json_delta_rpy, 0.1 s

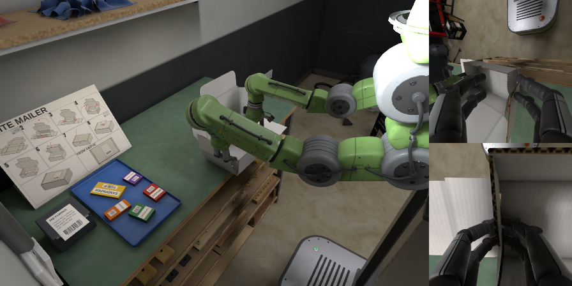R 542 -95 17, 0 0 -100, 2 100 0, 0, tips 18 -7 146, 18 6 145, -18 7 145, -18 -5 145. L 465 166 162, -3 -55 -83, 4 83 -55, 51, tips 18 33 147, 18 -33 147, -18 -33 147, -18 33 146. Base. Camera 92 735 727, 49 -61 -62, -79 -61 -4

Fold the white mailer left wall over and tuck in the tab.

{"left": {"position": {"x": -0.6, "y": -14.5, "z": 4.9}}}
